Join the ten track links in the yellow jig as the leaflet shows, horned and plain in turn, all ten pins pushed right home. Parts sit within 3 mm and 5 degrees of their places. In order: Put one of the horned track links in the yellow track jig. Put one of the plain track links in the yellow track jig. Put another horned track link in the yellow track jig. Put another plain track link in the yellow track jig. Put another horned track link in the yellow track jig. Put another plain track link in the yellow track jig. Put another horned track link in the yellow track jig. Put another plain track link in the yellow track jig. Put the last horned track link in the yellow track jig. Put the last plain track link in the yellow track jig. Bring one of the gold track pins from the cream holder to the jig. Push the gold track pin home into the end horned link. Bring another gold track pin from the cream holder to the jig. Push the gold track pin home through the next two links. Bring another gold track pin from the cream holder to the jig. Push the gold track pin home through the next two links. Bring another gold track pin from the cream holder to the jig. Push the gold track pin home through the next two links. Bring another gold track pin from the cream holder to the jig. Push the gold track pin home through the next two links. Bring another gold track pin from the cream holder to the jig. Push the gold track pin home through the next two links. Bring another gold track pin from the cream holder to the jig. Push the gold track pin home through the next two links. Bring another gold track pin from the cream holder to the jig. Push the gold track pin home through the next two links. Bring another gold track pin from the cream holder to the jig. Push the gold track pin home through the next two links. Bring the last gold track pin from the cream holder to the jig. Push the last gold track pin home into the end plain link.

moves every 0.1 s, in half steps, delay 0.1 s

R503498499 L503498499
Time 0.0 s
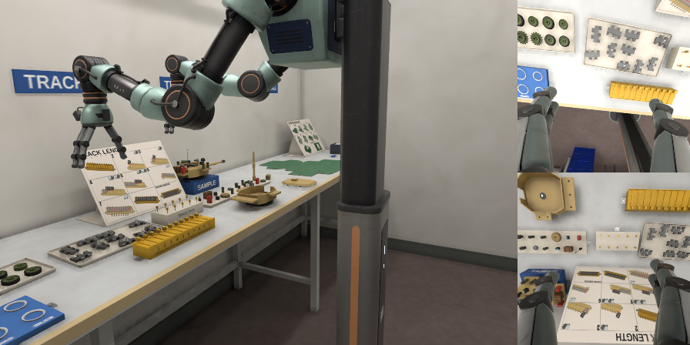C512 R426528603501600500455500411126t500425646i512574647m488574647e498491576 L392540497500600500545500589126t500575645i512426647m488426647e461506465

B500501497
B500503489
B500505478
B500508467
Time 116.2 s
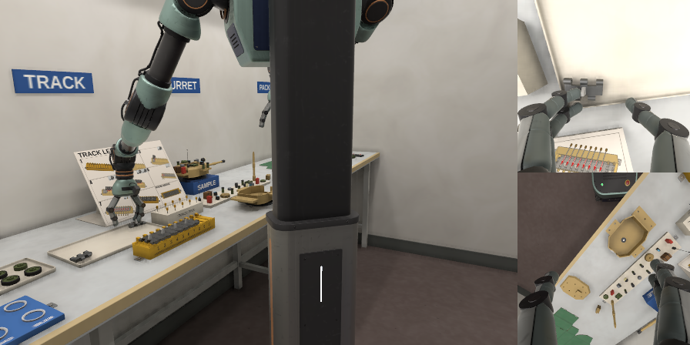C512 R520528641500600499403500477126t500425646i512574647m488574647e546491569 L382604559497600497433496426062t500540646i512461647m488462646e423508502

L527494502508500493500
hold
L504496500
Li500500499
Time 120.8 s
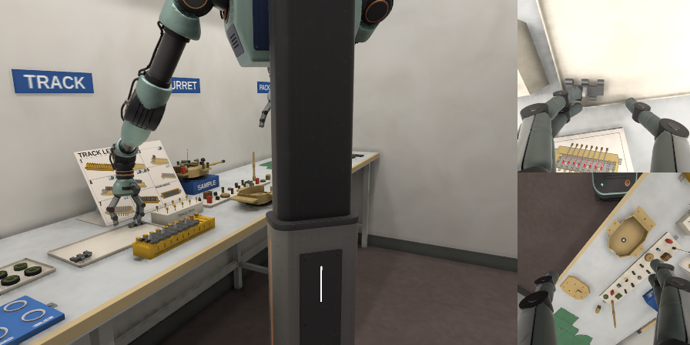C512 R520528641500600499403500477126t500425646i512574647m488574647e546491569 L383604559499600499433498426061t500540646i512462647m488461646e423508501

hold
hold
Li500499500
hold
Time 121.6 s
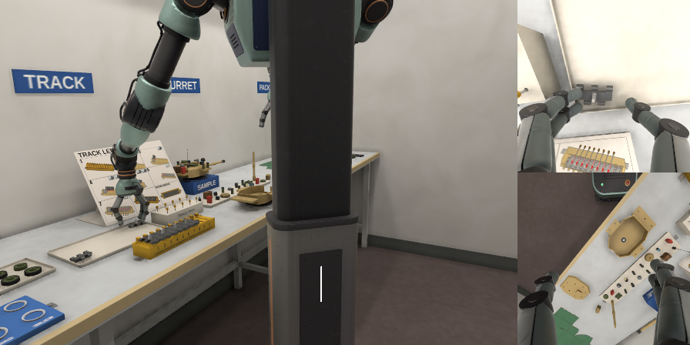C512 R520528641500600499403500477126t500425646i512574647m488574647e546491569 L385602560500600500433500426062t500540646i512461646m488461646e423508498

L497444510495500504500
L494458518491500508500
L496492519492500507500
L500526507495500504500
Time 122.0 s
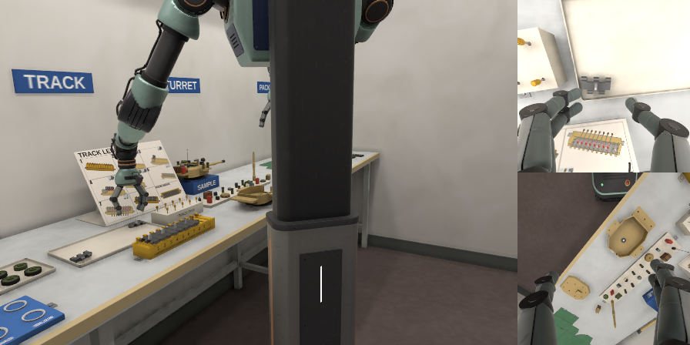C512 R520528641500600499403500477126t500425646i512574647m488574647e546491569 L384594562496600496433494426062t500540646i512461646m488461646e422508500

L502528501
hold
hold
hold
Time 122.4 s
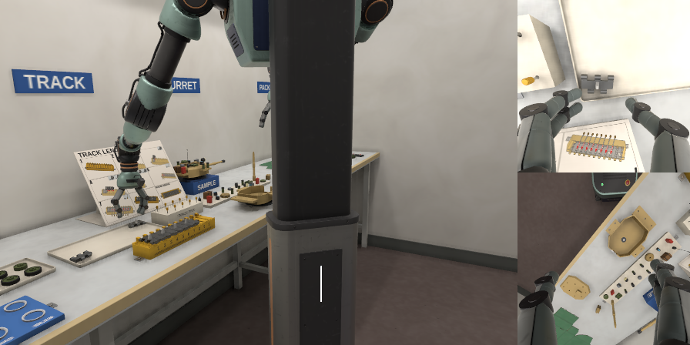C512 R520528641500600499403500477126t500425646i512574647m488574647e546491569 L383598563496600495433493426062t500540646i512461646m488461646e424508502

hold
hold
hold
hold
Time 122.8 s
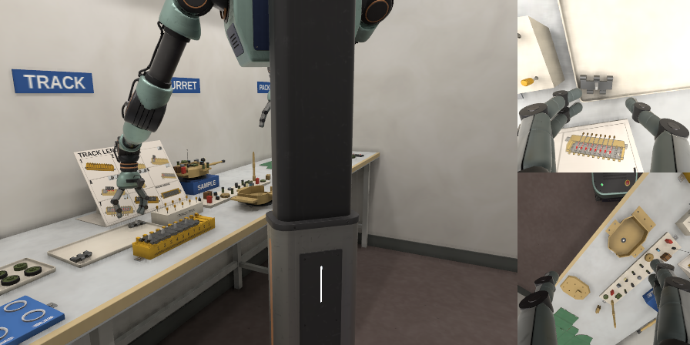C512 R520528641500600499403500477126t500425646i512574647m488574647e546491569 L383598563495600495433493426062t500540646i512461646m488461646e424508502

hold
hold
hold
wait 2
L504512498
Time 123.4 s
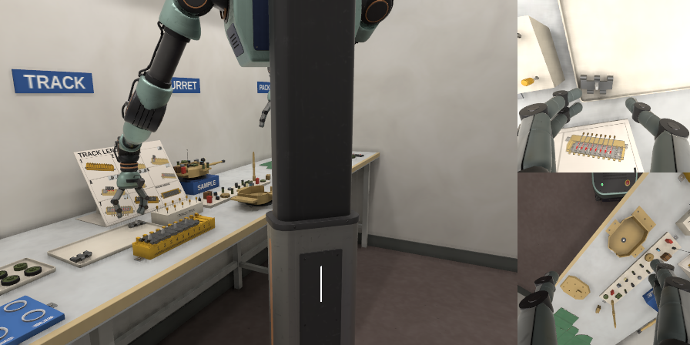C512 R520528641500600499403500477126t500425646i512574647m488574647e546491569 L383598563495600495433493426062t500540646i512461646m488461646e424508502

L505526496
L504528498500500500500
L501522498
L499512495
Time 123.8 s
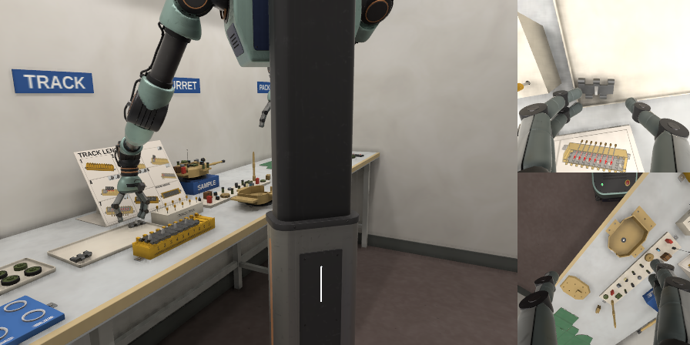C512 R520528641500600499403500477126t500425646i512574647m488574647e546491569 L384603562496600495433493426062t500540646i512461646m488461646e425508506

L495502493
L492500486
L489500482
L488500481
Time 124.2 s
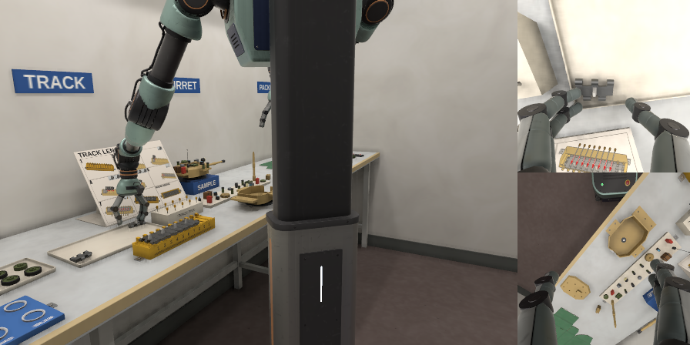C512 R520528641500600499403500477126t500425646i512574647m488574647e546491569 L382604561496600495433494426062t500540646i512460646m488461646e424508505

L489500482
L494498487i500502501
L501494494
L519492499505500496500i500503501
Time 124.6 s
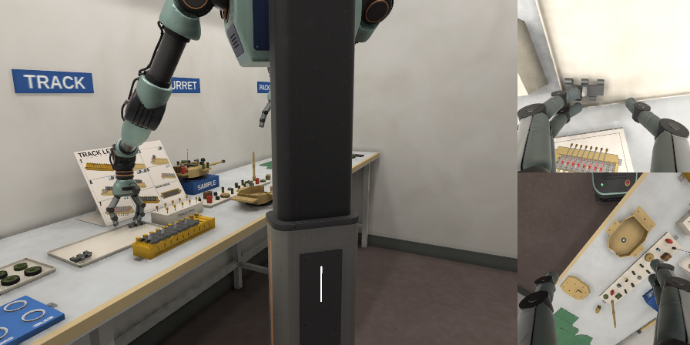C512 R520528641500600499403500477126t500425646i512574647m488574647e546491569 L380604559496600495433494426062t500540646i512460647m488461646e423507504

L533492503509500492500i500502500
L527494502508500493500i500500499
hold
Li500499500
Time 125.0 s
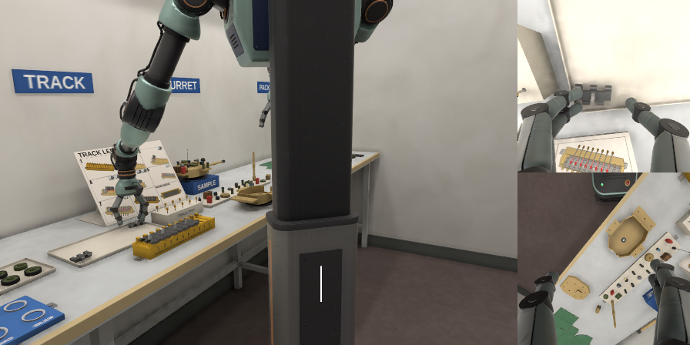C512 R520528641500600499403500477126t500425646i512574647m488574647e546491569 L385603560500600500433500426061t500540646i512462647m488461646e423508500

hold
hold
hold
hold
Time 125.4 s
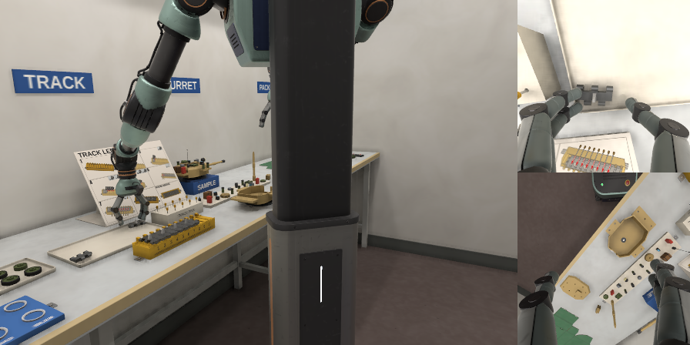C512 R520528641500600499403500477126t500425646i512574647m488574647e546491569 L385603560500600500433500426062t500540646i512461647m488461646e423508500

L502472497
L503450499
L498446508495500504500
L493458517491500508500
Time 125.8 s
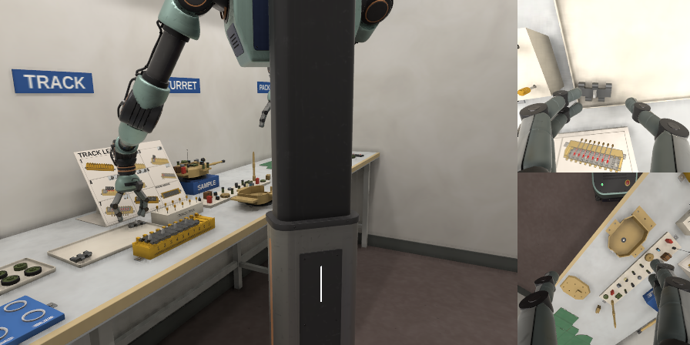C512 R520528641500600499403500477126t500425646i512574647m488574647e546491569 L385597560500600500433500426062t500540646i512461647m488461646e422508496

L494492518492498507500
L499526509
L503528502497500501500
hold
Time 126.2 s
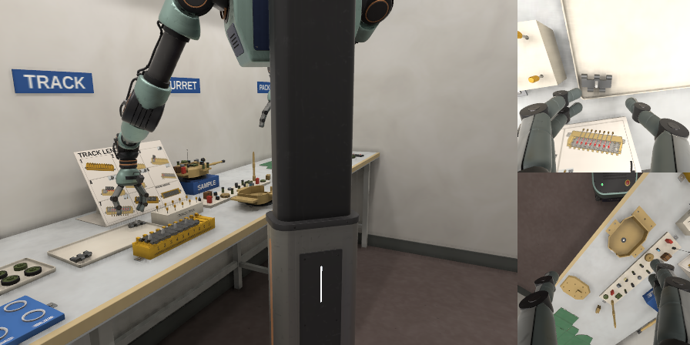C512 R520528641500600499403500477126t500425646i512574647m488574647e546491569 L383598563496600495433494426062t500540646i512461647m488461646e424508503

hold
hold
hold
L501498498
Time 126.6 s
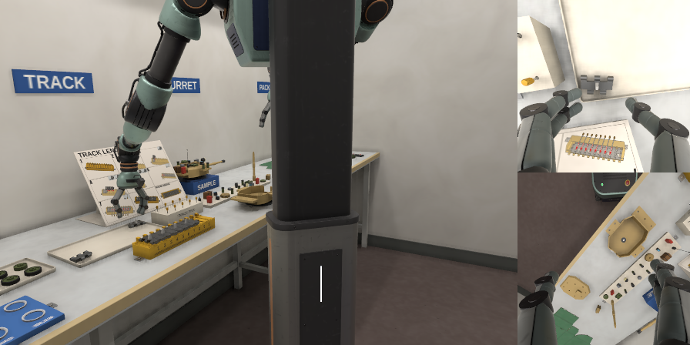C512 R520528641500600499403500477126t500425646i512574647m488574647e546491569 L384598562496600494433493426062t500540646i512461647m488461646e424508503

hold
hold
hold
hold
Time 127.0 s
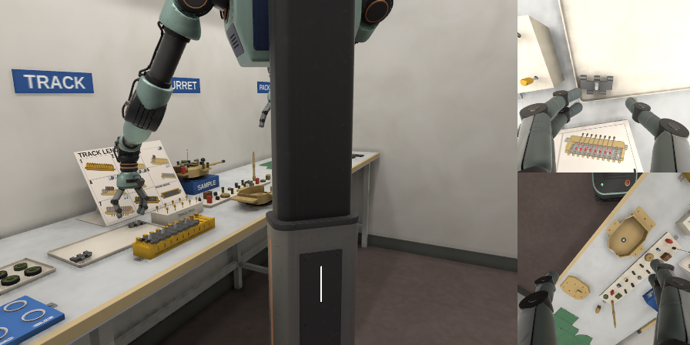C512 R520528641500600499403500477126t500425646i512574647m488574647e546491569 L383598563496600494433493426062t500540646i512461647m488461646e424508503

hold
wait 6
L504510498502500501500
L504524498
L504530498
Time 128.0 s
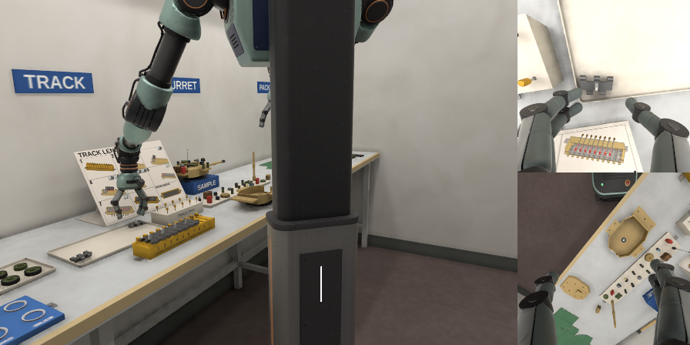C512 R520528641500600499403500477126t500425646i512574647m488574647e546491569 L383602562496600495433493426062t500540646i512461647m488461646e424508504

L503522499
L500512496
L495502493
L492498486
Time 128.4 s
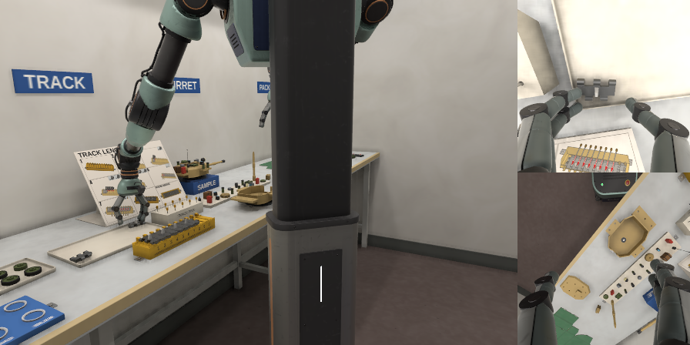C512 R520528641500600499403500477126t500425646i512574647m488574647e546491569 L383604562496600495433494426062t500540646i512461647m488461646e425508506

L489498482
L489498482
L490498485
L496496491i500501500
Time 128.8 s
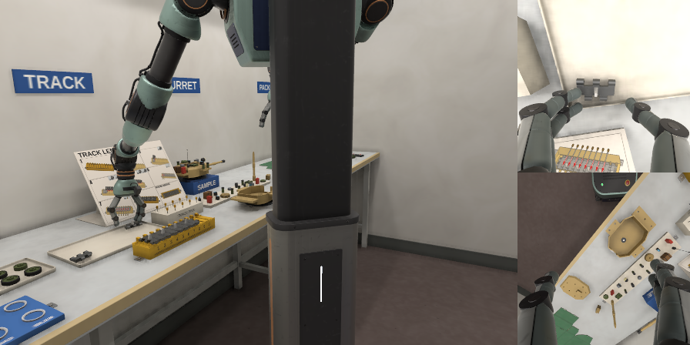C512 R520528641500600499403500477126t500425646i512574647m488574647e546491569 L380604559496600495433494426062t500540646i512460647m488461646e423507504

L502492497
L520490502506500497500i500502500
L532492505511500493500i500501500
L527494502508502493500
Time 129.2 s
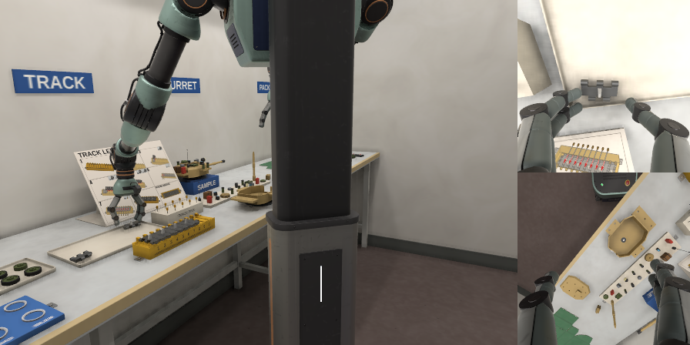C512 R520528641500600499403500477126t500425646i512574647m488574647e546491569 L383604560498600499433498426061t500540646i512462647m488461646e423508500

hold
L504496498501500498500
L503498499
hold
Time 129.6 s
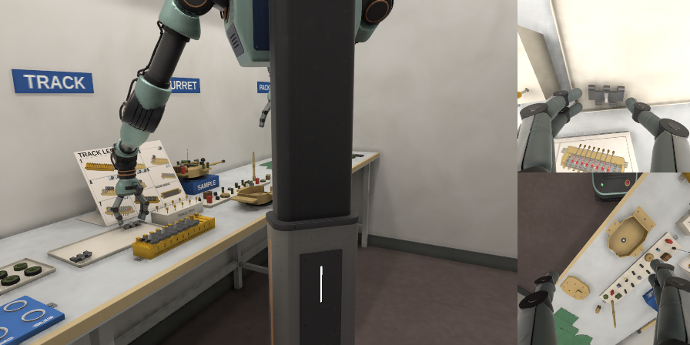C512 R520528641500600499403500477126t500425646i512574647m488574647e546491569 L385603560500600500433500426061t500540646i512462647m488461646e423508499

hold
hold
L500506496
L498516492
L499520495
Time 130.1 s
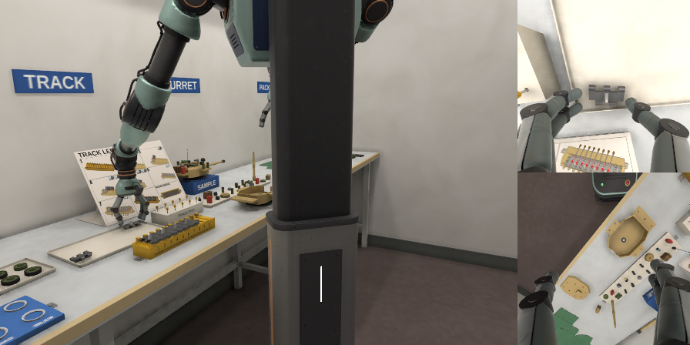C512 R520528641500600499403500477126t500425646i512574647m488574647e546491569 L385605559500600500433500426061t500540646i512462647m488461646e423508501

L501516498
hold
hold
L502500497i500499500
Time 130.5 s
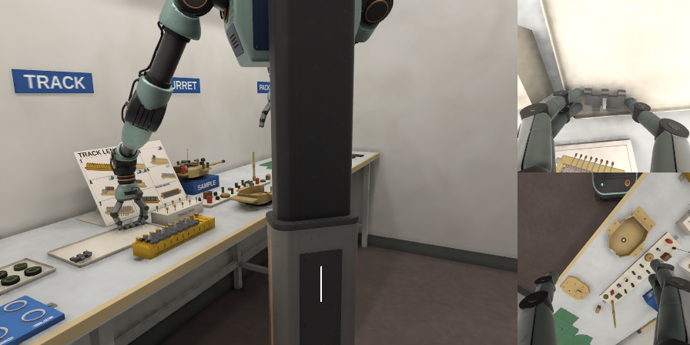C512 R520528641500600499403500477126t500425646i512574647m488574647e546491569 L384607559500600501433501426061t500540646i512462647m488461646e424508503

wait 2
Lt500496500i500504500m500504500
Lt500488500i500511500m500512500
Lt500496500i500503500m500503500
Lt500492498i500507499m500506499
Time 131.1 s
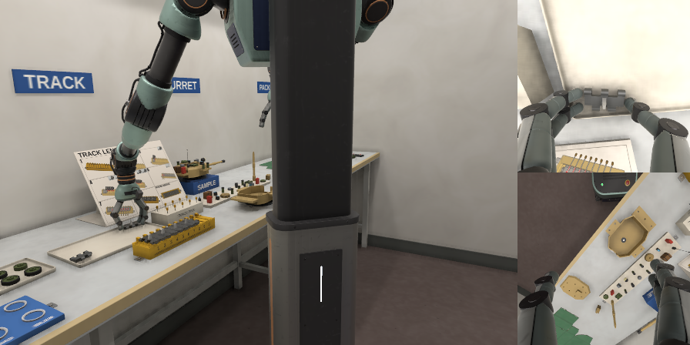C512 R520528641500600499403500477126t500425646i512574647m488574647e546491569 L384607559500600501433500426052t500535646i512465647m488467647e424508503

Lt500490498i500508499m500505499
hold
Lt500489498i500511498m500506499
Li500513498m500505499
